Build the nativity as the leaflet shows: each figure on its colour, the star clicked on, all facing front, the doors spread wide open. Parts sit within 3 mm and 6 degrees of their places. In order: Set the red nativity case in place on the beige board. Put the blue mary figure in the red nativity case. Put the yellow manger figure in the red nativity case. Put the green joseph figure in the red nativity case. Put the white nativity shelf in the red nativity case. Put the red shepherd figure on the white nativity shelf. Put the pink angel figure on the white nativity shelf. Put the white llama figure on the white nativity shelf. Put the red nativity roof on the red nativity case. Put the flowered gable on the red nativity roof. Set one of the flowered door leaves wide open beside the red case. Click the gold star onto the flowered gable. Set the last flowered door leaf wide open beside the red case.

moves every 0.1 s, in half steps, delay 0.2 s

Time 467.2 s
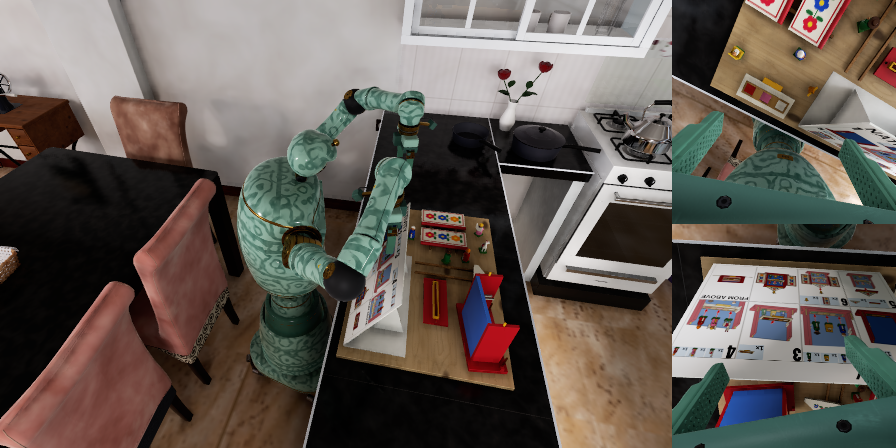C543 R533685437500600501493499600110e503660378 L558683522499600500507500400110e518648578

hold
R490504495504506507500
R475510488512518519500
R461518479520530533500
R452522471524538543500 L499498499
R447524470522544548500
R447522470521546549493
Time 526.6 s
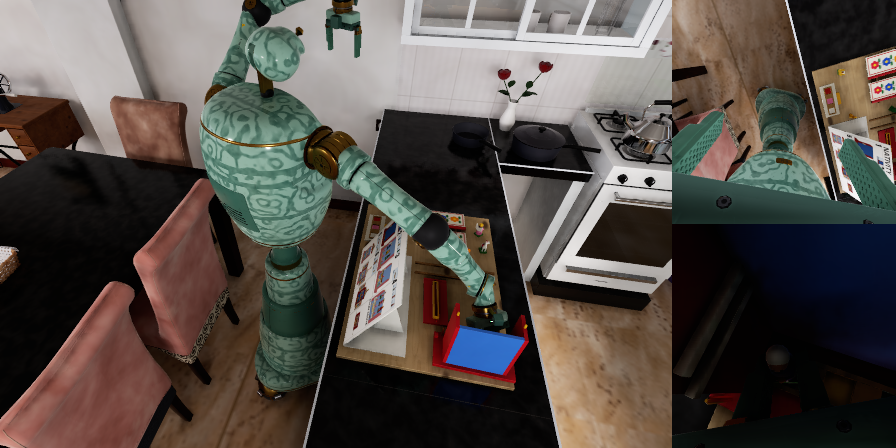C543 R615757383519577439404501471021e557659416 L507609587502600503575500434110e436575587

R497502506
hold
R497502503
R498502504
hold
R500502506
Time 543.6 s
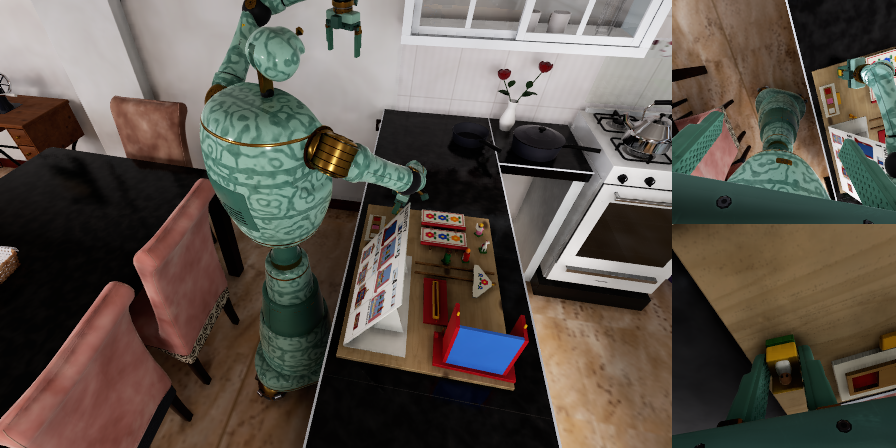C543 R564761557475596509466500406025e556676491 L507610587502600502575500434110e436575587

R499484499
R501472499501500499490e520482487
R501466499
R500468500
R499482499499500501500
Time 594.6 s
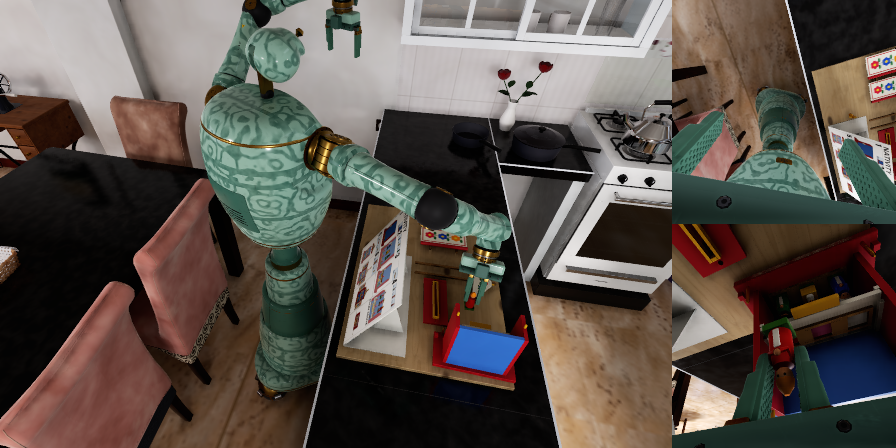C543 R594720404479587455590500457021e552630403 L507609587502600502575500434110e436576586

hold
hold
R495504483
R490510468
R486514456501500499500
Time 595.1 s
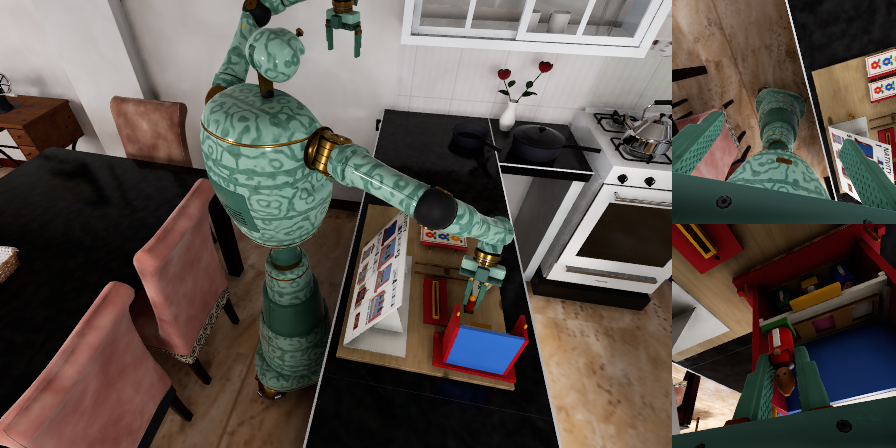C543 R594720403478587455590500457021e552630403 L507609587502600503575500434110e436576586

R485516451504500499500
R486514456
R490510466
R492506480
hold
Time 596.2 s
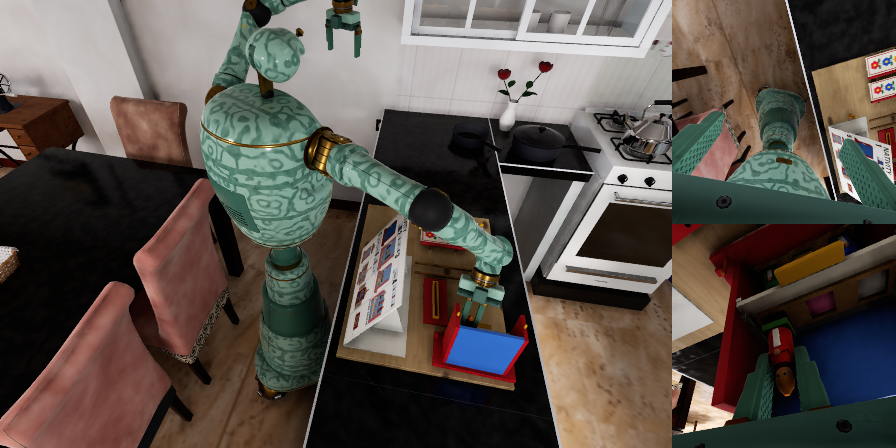C543 R590725390479588457590501457021e549629400 L507609587502600503575500434110e436576586

R494508497
R496510496
R497510497
R499510499
R500510500
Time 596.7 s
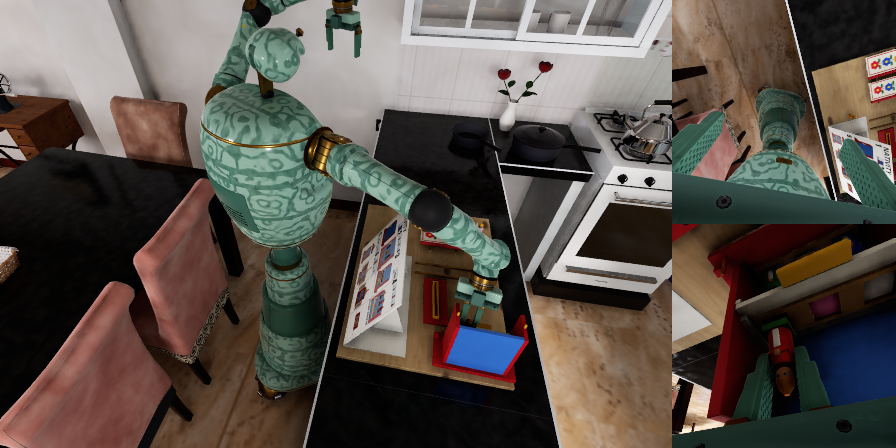C543 R589728389479588457591500458021e549629401 L507609587502600503575500434110e436576586

R499510501
R499506501
hold
R500500500
hold
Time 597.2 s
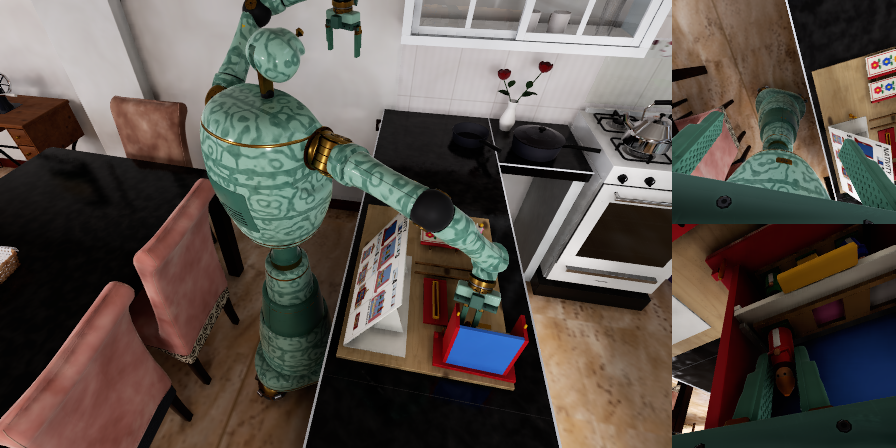C543 R589730389480588457590500457021e550630401 L507610587502600503575500434110e436576586

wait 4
R499500499500500500510
R499500499500500500506
hold
R499498501
R501490504
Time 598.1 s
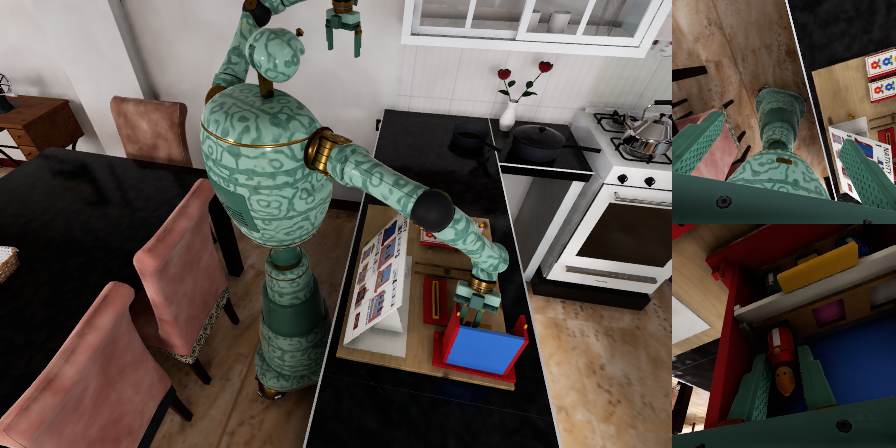C543 R589730389479588457591500457027e550630401 L507610587502600503575500434110e436576586

R505476512
R509458522
R513442529
R514428539503502497500
R512420554505504493500
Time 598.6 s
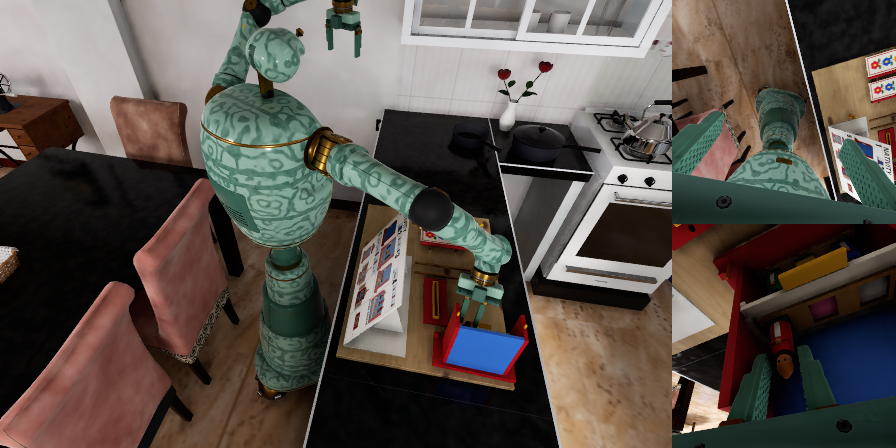C543 R590722393480588457591500458027e548627400 L507610587502600503575500434110e436576586

R503418574512508486500
R491422593521514475500e453480470
R482426607527518470500e443486465
R477428614531518469500e447494470
R476428615531518471504e460506477
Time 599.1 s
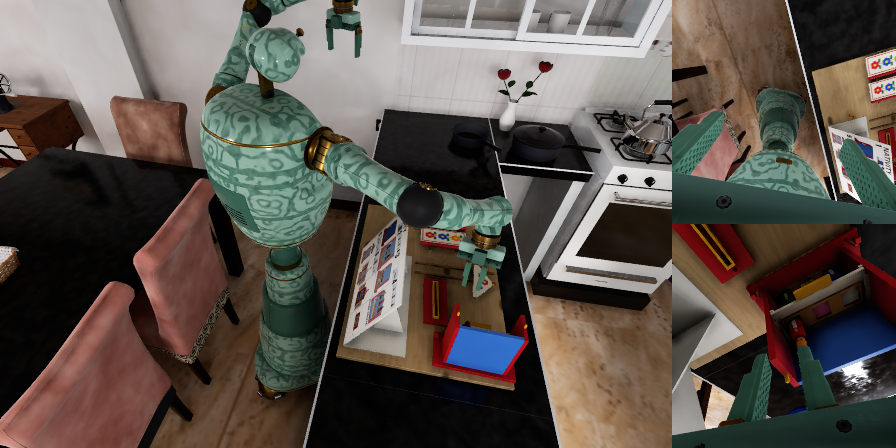C543 R590701414492595471586492449027e538621394 L507610587502600502575500434110e436576586

R476428618529516473500
R476428618531514474503
R476428618531510477500
R474426617529508481503e514526503
R474424617527506485500
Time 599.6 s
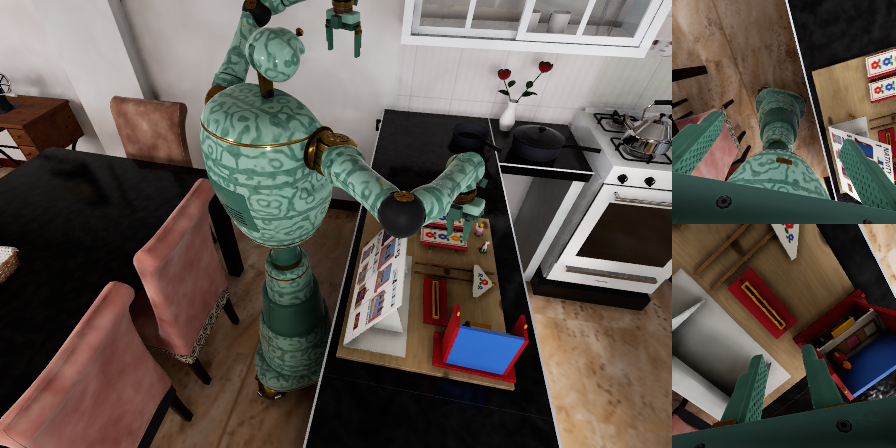C543 R584682444514599496576486436034e531624390 L507610587502600503575500434110e436575586

R474424617526502490503
R473426618524500494500
R472426616521500497503
R470426615518498499500
R472434602515496502500
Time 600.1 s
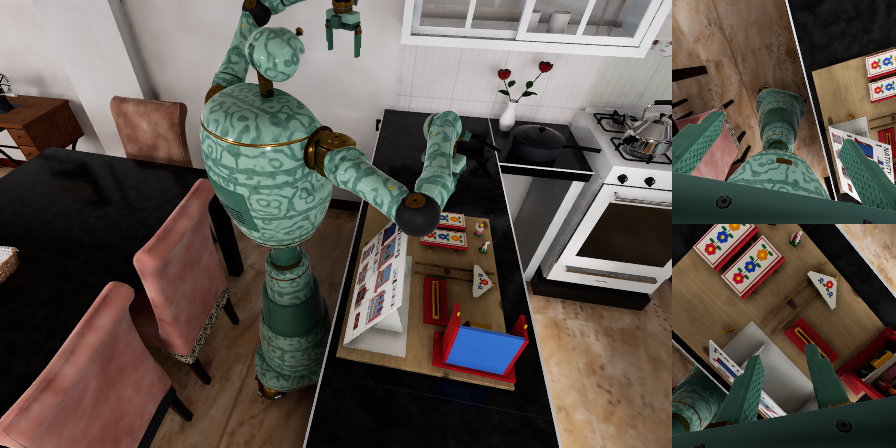C543 R577662474524596516573493432043e545628398 L507610587502600503575500434110e436575587

R479448580513496505500
R485466552508498503500
hold
R497496506503500500503
hold
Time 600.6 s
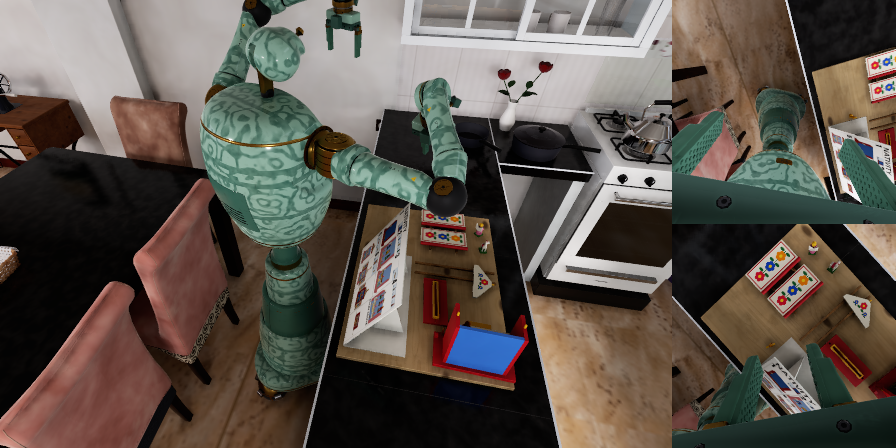C543 R573651491522594524574500433043e560628412 L507610588502600503575500434110e436575587

hold
hold
hold
L470512503494494497500
L438528506488490492500
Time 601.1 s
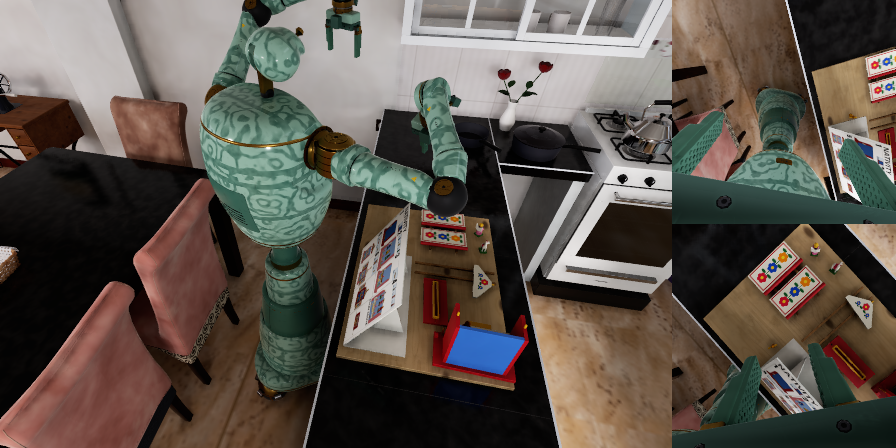C543 R572651491522594525574501433046e560628411 L507610587502600503575500434110e436575587

L406540513482484489500
L390546517478480488500
L383548515476478486500
L385548511476478489493
L384546510478476491500
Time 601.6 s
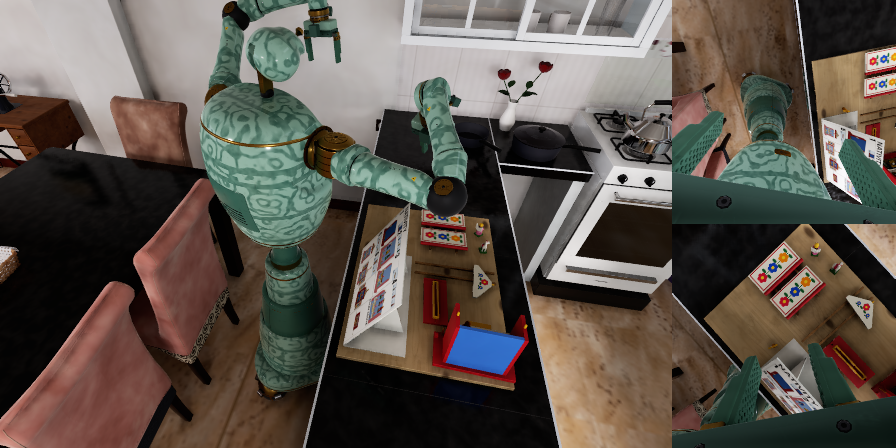C543 R572650491522594525574501433046e560628411 L484620591513598488583483447110e408586604

L384546510481476491490
R499498499 L382546511481474491500
L381546513480472494495
L381546513482472495500
L384544510483472494495
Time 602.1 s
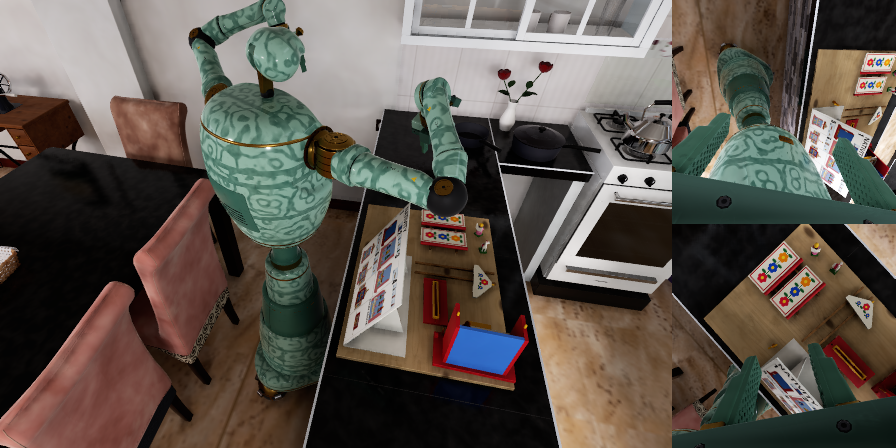C543 R572650491522594525574501433046e560628411 L453632593526593475590467472093e372609606

L384544510485470495500
L382546511485470498495
L382546511486470499500e433610425
L381546510487468501495
L382548508487468501500e444570399
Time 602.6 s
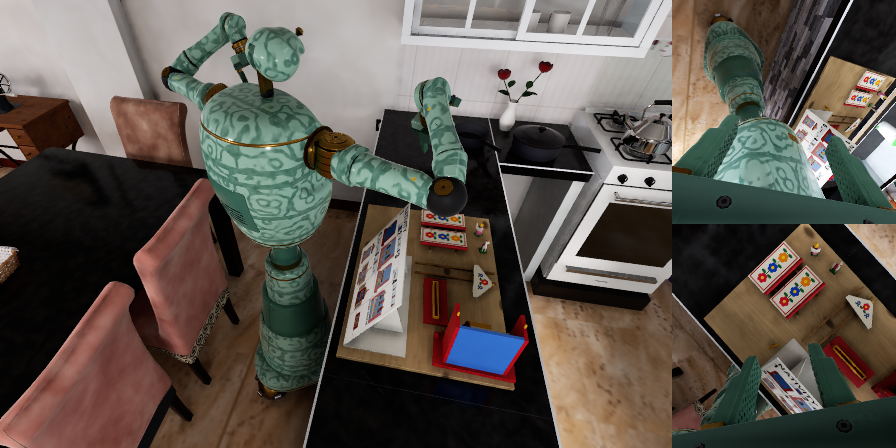C543 R572650491522594525574501433046e560629411 L423644597539588471592460502083e347638589

L382548508489468502495e438526377
L379548508491466505500e440488365
L379548508493466507495e452460369
L381548510494466508500e465446377
L379550511493466510495e480458399
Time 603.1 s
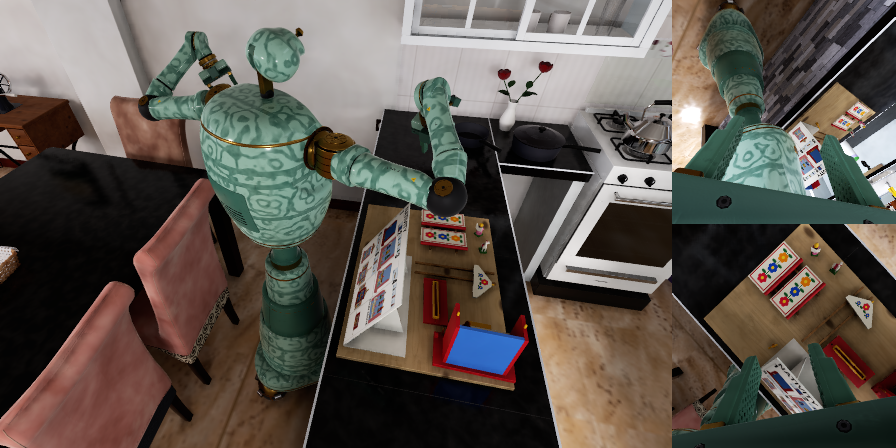C543 R572650491522594525574501433046e560629411 L392657599546585476587462533068e333644558

L379552511494464511500e490464422
L378554510494464511495e496448428
R500500500 L378556507495464513500e501422445
L378556507497466514496e504416463
L378556507497466517500e506434483
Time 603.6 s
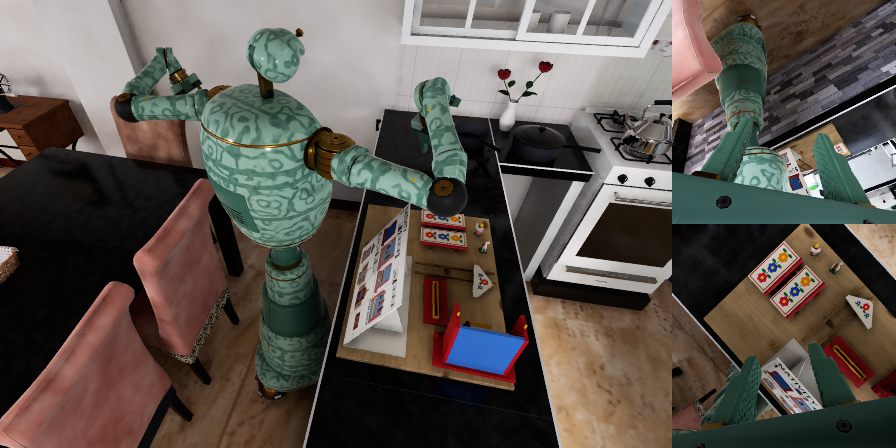C543 R572650491522594525574501433046e560629412 L360670601546588486574472561058e330631537

L378558507498464518495e503470497
L378562507498464518500
L378564504498466521495
L378566501498466521500
L380566503499466523500
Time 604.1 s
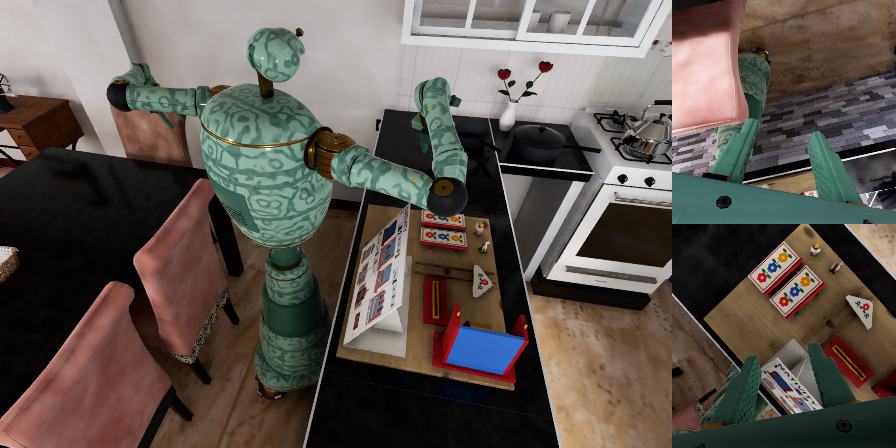C543 R572650491522594525574501433046e560629411 L329686602535593496555483582044e331624536

L381570501499468525500e496540523
L383572500498468527500
L381572498498468527500
L387568499499470528497
L408558498499476525500
